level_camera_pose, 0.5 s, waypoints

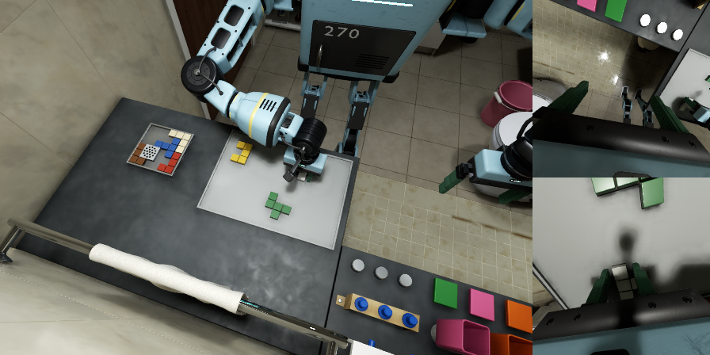R 91 780 391, 0 100 0, -93 0 37, 40. L 423 551 231, 0 100 0, -98 0 21, 110. Base. Camera 803, -2 90 44, 100 2 0
R523695348500600500407500537040 L606638308500600500402500521110 B500500500

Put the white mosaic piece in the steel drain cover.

R523695348499600500407500537014
